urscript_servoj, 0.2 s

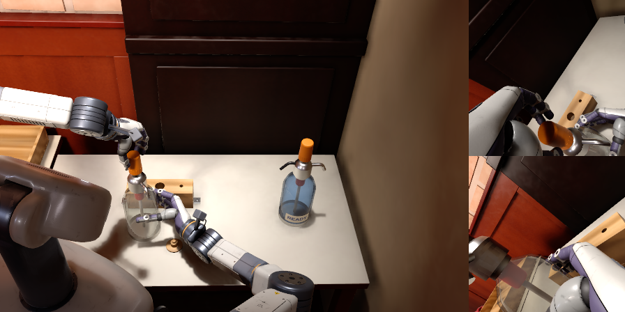R joints 58 14 -99 73 -132 -25 -77, 513 187 871, -34 94 0, 94 34 0, 89, tips 15 -8 124, 21 97 127, 3 96 126, -13 96 123, -28 104 102. L joints 128 53 -119 125 74 -68 76, 505 198 1059, 0 -1 -100, -100 -2 0, 40, tips 15 -19 124, 23 -75 125, 6 -74 125, -10 -40 66, -22 -40 59. Torso joints 676. Base. Camera -170 -382 1884, 66 30 -69, 44 -90 4
servoj([1.0065, 0.2515, -1.7294, 1.2702, -2.3003, -0.4313, -1.3398]) # right
rq_move(19) # right
set_thumb([0.015, -0.008, 0.124]) # right
set_index([0.021, 0.097, 0.127]) # right
set_middle([0.003, 0.096, 0.126]) # right
set_ring([-0.013, 0.096, 0.123]) # right
set_little([-0.028, 0.104, 0.102]) # right
servoj([2.2321, 0.9322, -2.0743, 2.1806, 1.2839, -1.1793, 1.3259]) # left
rq_move(148) # left
set_thumb([0.015, -0.019, 0.124]) # left
set_index([0.023, -0.075, 0.125]) # left
set_middle([0.006, -0.074, 0.125]) # left
set_ring([-0.010, -0.040, 0.066]) # left
set_little([-0.022, -0.040, 0.059]) # left
set_torso([0.676])
set_base([0.000, 0.000, 0.0000])

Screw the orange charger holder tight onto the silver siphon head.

servoj([1.0075, 0.2501, -1.7308, 1.2683, -2.2992, -0.4295, -1.3364]) # right
rq_move(58) # right
set_thumb([0.015, 0.020, 0.127]) # right
set_index([0.020, 0.092, 0.128]) # right
set_middle([0.003, 0.080, 0.125]) # right
set_ring([-0.012, 0.092, 0.124]) # right
set_little([-0.029, 0.105, 0.102]) # right
servoj([2.2296, 0.7287, -2.0780, 2.1243, 1.3390, -1.4830, 1.8954]) # left
rq_move(147) # left
set_ring([-0.010, -0.040, 0.065]) # left
set_little([-0.021, -0.040, 0.059]) # left
